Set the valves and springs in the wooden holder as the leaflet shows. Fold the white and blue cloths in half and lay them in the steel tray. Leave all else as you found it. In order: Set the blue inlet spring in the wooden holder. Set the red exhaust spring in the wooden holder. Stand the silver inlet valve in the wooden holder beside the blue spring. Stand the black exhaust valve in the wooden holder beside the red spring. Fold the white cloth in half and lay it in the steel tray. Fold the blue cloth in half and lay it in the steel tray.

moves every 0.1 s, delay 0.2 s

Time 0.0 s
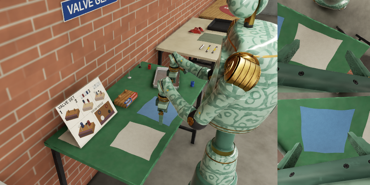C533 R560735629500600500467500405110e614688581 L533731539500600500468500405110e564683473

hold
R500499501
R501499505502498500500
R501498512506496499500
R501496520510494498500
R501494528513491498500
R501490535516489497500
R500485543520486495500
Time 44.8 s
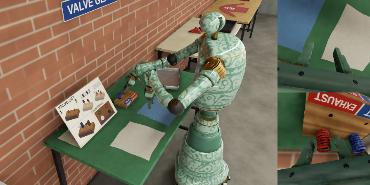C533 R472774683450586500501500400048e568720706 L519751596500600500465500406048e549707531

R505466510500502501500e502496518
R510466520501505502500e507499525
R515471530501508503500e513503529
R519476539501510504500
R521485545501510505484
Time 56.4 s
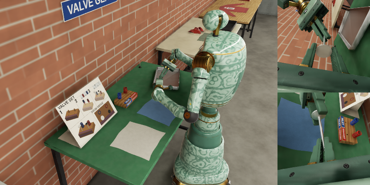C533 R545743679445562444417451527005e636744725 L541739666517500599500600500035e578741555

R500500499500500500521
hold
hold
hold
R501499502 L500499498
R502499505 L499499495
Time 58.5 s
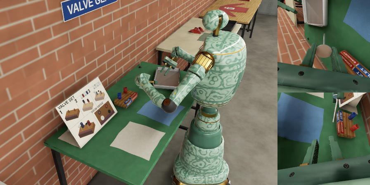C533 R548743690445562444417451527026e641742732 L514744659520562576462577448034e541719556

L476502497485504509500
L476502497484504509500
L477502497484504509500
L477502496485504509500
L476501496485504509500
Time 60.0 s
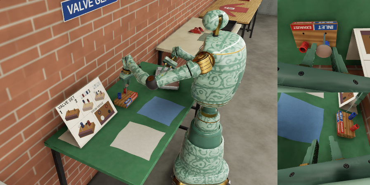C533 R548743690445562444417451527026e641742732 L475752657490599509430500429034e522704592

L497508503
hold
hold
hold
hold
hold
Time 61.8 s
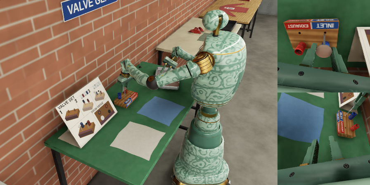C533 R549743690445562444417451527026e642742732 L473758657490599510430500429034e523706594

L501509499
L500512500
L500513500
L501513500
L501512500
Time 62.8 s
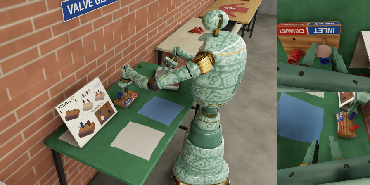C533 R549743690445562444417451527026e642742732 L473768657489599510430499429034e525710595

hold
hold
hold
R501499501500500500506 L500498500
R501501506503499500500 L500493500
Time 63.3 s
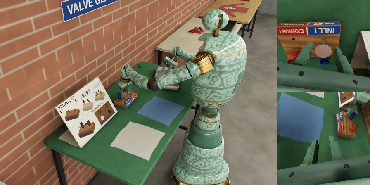C533 R549743690445562444417451527026e642742732 L473768657489599510430499429052e525710595

R502503514506498500500e500496507 L501487500
R505505526510497500500e502493514 L503479500
R507506536514497499500e504488521 L506475499500500499500
R507508541517496499500 L513479497499499499500
R507508543518496499500 L519486495499499499500
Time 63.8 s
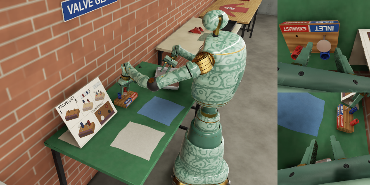C533 R551745703448572453416448514032e643739739 L475758657490599510430500429052e523707593

R508508543518496499500 L524492494498499498500
R508508545518496499500e508488516 L526495493498499497500e503504487
R508508545518496499500e508490513 L527497493499499497500
R507508545518496499500e508490513 L527497493499498497500
R507507544518496499500e509490511 L527497493498498497500
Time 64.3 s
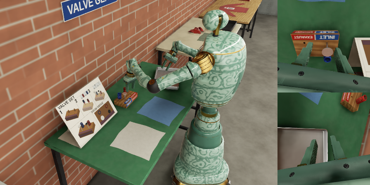C533 R556750728453585476414449489032e647731749 L488755653492599507432500427052e524708585

R507507545518496499500e509491509 L528497493498499497500
R507507545518495500500e510493508 L528497493498499497500
R508506545518496500500e510494507 L528497493498499497500
R508506545518496499500 L527497494498499498500
R507506544518496499500 L527497493498498498500
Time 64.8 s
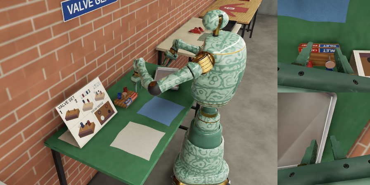C533 R561754753456590502416459466032e653727754 L503753649496600504433500425052e524707578

R507506545518496499500 L527497493498498497500
R507505545518496500500 L527497493
R507505545518496500500 L524497495499499498500
R507505544518496499500 L520497495498499497500
R506504544518496500500 L513498497
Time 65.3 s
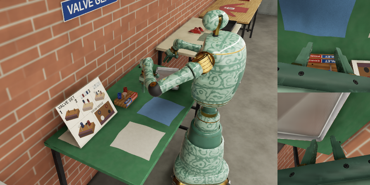C533 R565757778457585529419476447032e659723757 L517751645499600501435500424052e525705573

R506504544518496500500 L507499498
R507504541517496500500
R506504538516496500500
R504503529513497500500
R503501518508499500500
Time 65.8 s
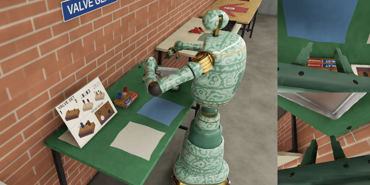C533 R569759801455574551423497436032e664721758 L519751644500600500436500424052e524704572

R502500508504500500500
hold
R500500500500500501500
hold
L501500500
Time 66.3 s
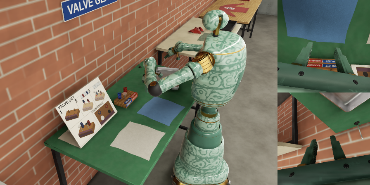C533 R569760804455571554424500436032e665720758 L519751644500600500435500424052e524704572

hold
B499495509
B498486524
B497478540
B496471553
B496466561
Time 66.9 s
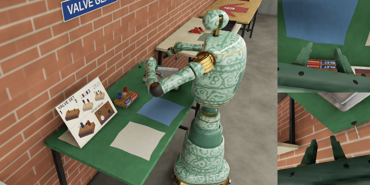C533 R561760803451571551428500430032e660720765 L523751641500600500441500419052e533704569

B496464565
B496465564
B496469556
B496475545
B497483531
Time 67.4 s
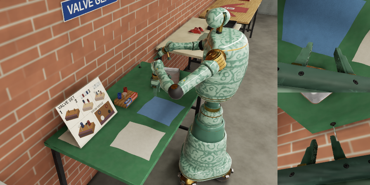C533 R537760799441571539445500417032e640720783 L534751631500600500460500409052e562704563

B499492514
hold
hold
hold
hold
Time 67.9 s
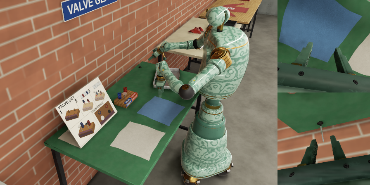C533 R529760795438571534451500413032e635720787 L539751628500600500467500406052e569704563

hold
hold
R495500503
R489501508
R481502513
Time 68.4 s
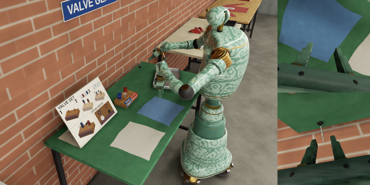C533 R528760796438571534451500413032e634720786 L539751628500600500467500406052e569704563

R474502517
R470503520
R468503522
R469503521
R472505519
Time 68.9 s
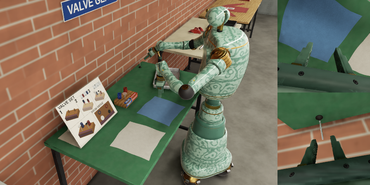C533 R516761805438571534451500413032e620720782 L539751629500600500467500406052e569704563

R479509514
R487513509
R494517505
R498519502
R500516499
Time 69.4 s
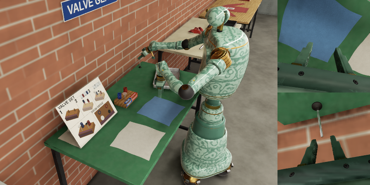C533 R504767814438571534451499413032e607718776 L539751629500600500467500406052e569704563

R501510499
R501505500
hold
hold
hold
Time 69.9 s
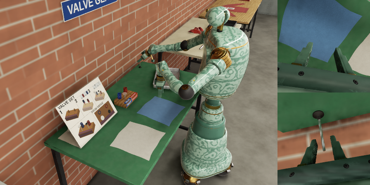C533 R504774814438571534451500413032e606719774 L539751629500600500467500406052e569704563

hold
R500499500501500500468
hold
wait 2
R501498500
R501494500 L500499502502500500500
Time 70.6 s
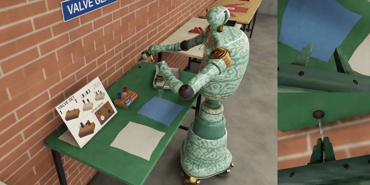C533 R504773814438571535451500413005e606719774 L539751629500600500467500406052e569704563

R501488499 L500499504504499499500
R501480498499501500500 L500499507507498499500
R502475495498501499500 L501499509510498499500
R505476487495501499500 L500498511512498499500
R508482477490503498500 L500497512513498498500
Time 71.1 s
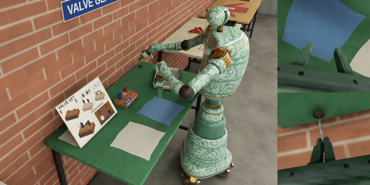C533 R505765813439571535450499413005e608718777 L539751632502599510469510406052e571705562

R511489467487504497500e508501504 L500497512513498498500
R513495459484504497500e508504502 L500498511513498498500
R514497456483505496500e506506499 L500498511513497498500
R514497455482505496500 L500497512513497499500
R513496455482505496500 L499497512513498499500
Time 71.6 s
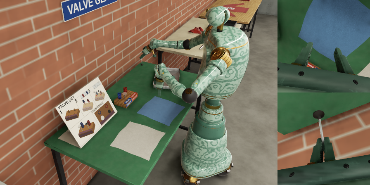C533 R510760797443579522444483419005e613720778 L539750637505595532473532409052e575710559

R514497455482505496500 L499497512513498498500
R514496455482505496500 L500496511513498498500
R514496455482505496500 L500496511513497499500
R514496455482505496500 L500497511513497498500
R514496455482504496500 L500497511513498498500e510513502
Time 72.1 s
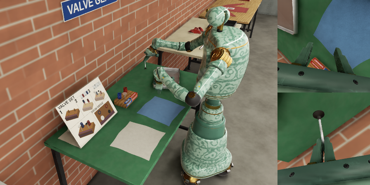C533 R517757770450586497434460436005e615724776 L538748645507582556479556420052e580714558

R513495454482504496500 L499496512513498499500
R514495454482505496500 L499496512513498498500
R514495455482505496500 L500496511513498498500
R514495455482505496500 L500496510512497499500
R514494455482505496500 L499495511512497498500
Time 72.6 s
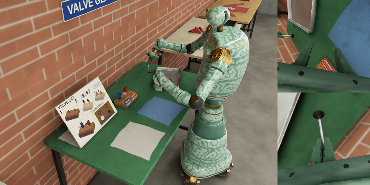C533 R523755747453585476427447456005e618728773 L538746650508568573484573434052e585721559

R513493455482505496500 L499495511513498498500
R513494455483505496500 L499496511513498498500
R513494456483505496500e506514485 L499496510513497498500
R513493456482504497500e508516482 L500495510513497499500
R513492457482504497500e509516482 L500495510513498499500
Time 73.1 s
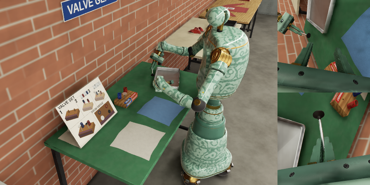C533 R530752720455575451420442485005e620734767 L537743657506546589491589455052e590727562

R513493457483505496500e509515480 L499495510512498498500
R513493457483505496500e511515478 L499495510512497498500
R513492459484505497500e512515477 L499495509513497498500
R512493463485504497500e512514477 L500496508512498499500
R509495472488503498500 L499497507508499499500
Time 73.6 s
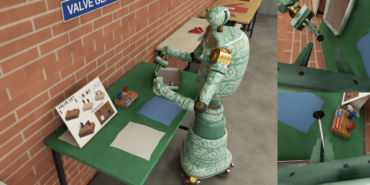C533 R536748698454560435417446509005e625743755 L537741661504525597496597475052e595734568

R505497482492502499500 L499497505505499499500
R502498491
hold
R501499500500500500500
hold
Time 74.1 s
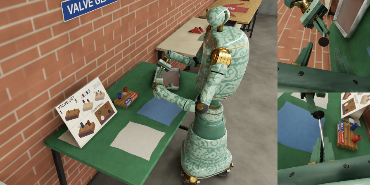C533 R539746687452551428416450521005e628746749 L536740664502514599498599486052e597737571

hold
hold
hold
L501500500
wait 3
B500502496
B502508484
L500500499501500500500 B504517468
B505524454
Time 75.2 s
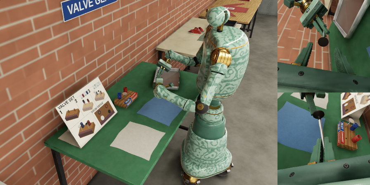C533 R539746689451551429416450523005e630746748 L536740665504514599497599486052e594737571

B507530443
B508533436
B508533435
B507532439
B506528448
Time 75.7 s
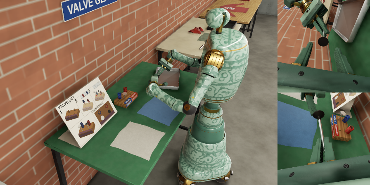C533 R540746695438551440422450538005e641746735 L532740673523513596495599487052e569737570

B504521460
B502512476
hold
hold
hold
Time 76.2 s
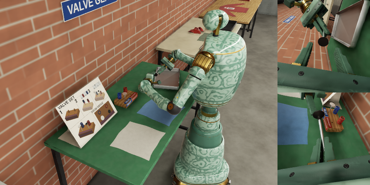C533 R541746701430551450429450550005e647746726 L530740680537513592493599488052e554737571

hold
hold
hold
L502500504
L504500508
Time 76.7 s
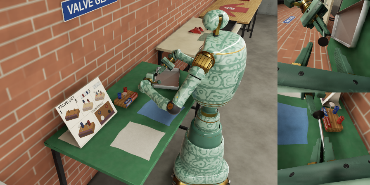C533 R541746700430551450429450549005e647746726 L531740680537513592493599488052e554737571

L507500512
L509500515
L508501515500499500500
L507501513
L505500508
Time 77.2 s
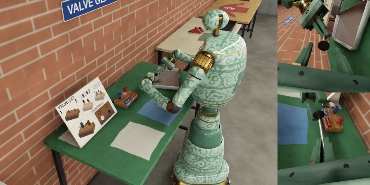C533 R541746701430551450429450549005e647746727 L534740685537513592493599488052e555739576

L502500503500500500460
L501500501500500500460
L501500501500500500460
L501500501500500500490
L501500501500500500490
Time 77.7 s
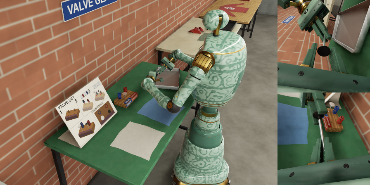C533 R541746701430551450429450549005e647746727 L535741689537513592493599488028e555740577

L501500500500500500490
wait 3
R500499499500500500521
hold
R500500500
hold
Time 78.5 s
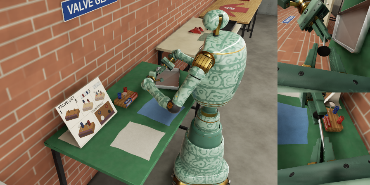C533 R541746700430551450429450549026e646746727 L536741689537513592493599488028e555740577

R501500502 L499499498
R503500504 L497498495
R505501508 L495498492499500501500
R507502512 L492499489498501502500
R508502514 L489499489495501504500
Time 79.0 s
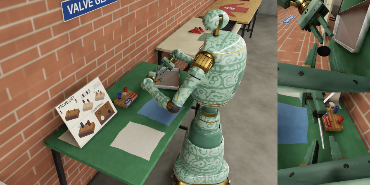C533 R542747702430551450429450549026e648745728 L534741687536514592493599488028e554739576

R508502515 L486501491492501506500
R507502513 L485503494489502508500
R505502509 L484503496486503509500
R503501506 L483503496485503510500
L483504496486503511500
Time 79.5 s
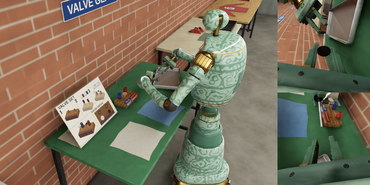C533 R546748709430551450429450549026e653744732 L528741683537531588482595475028e545731574

L483504496486503511500
R500499499 L483503496485503510500
L482502495485502510500
L482502495486502511500
L482503495486503511500
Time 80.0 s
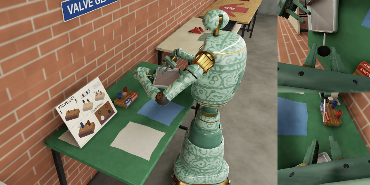C533 R547748710430551450429450549026e653744732 L518743681532560573462579452028e534721578

L482503496485503511500
L482502496485503510500
L482501495486503510500
L482501495486503511500
L482501495486502511500
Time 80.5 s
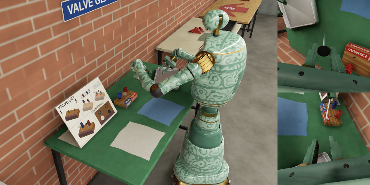C533 R547748710430551450429450549026e653744732 L506745679519585550443551435028e526711586

L482501495486502511500
L481501494485503511500
L482500495485503510500
L481500495486502510500
L482503496488502509500
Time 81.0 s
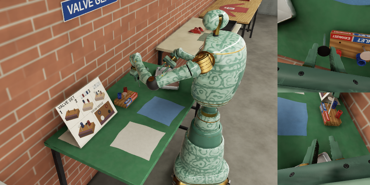C533 R547748710430551450429450549026e653744732 L497746676503596527433522429028e522703596

L483507499490502508500
L484511501493501505500
L486515505497501503500
L490516505
L493512504
